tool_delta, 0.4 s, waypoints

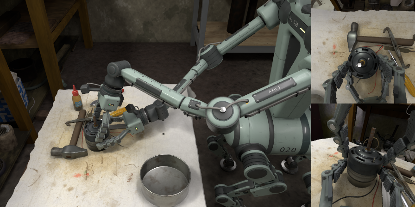R -205 674 674, -92 24 -31, -32 0 95, 88. L -205 639 674, -38 91 -13, -32 0 95, 88. Camera 712, 0 62 79, 100 0 0

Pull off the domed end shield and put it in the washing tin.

R500500500500500500488 L535492406500500500488
